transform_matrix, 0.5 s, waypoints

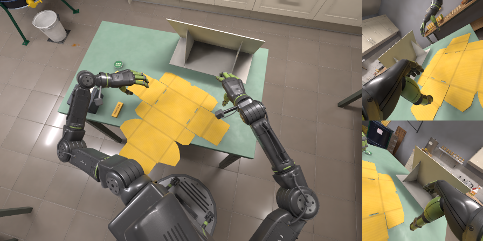R 541 224 158, 14 37 -92, 51 77 39, 96, tips 15 -12 123, 21 106 124, 4 106 125, -13 107 122, -28 104 102. L 312 516 115, 32 -18 -93, -81 46 -37, 72, tips 15 -3 124, 21 -90 125, 4 -91 126, -13 -91 122, -27 -92 108. Base. Camera 157 44 909, 21 26 -94, 70 -72 -4
right matrix: -0.848 0.511 0.137 0.541 0.522 0.768 0.371 0.224 0.085 0.386 -0.919 0.158; gripper: 0.096; thumb: 0.015 -0.012 0.123; index: 0.021 0.106 0.124; middle: 0.004 0.106 0.125; ring: -0.013 0.107 0.122; little: -0.028 0.104 0.102
left matrix: -0.497 -0.805 0.323 0.312 -0.868 0.461 -0.185 0.516 0.000 -0.372 -0.928 0.115; gripper: 0.072; thumb: 0.015 -0.003 0.124; index: 0.021 -0.090 0.125; middle: 0.004 -0.091 0.126; ring: -0.013 -0.091 0.122; little: -0.027 -0.092 0.108
base: 0.000 0.000 0.000

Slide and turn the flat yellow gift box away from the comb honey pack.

right matrix: -0.871 0.456 0.180 0.532 0.491 0.808 0.326 0.244 0.003 0.373 -0.928 0.161
left matrix: -0.497 -0.805 0.324 0.312 -0.868 0.461 -0.185 0.516 -0.001 -0.373 -0.928 0.115; gripper: 0.073; thumb: 0.015 -0.004 0.124; little: -0.028 -0.092 0.109
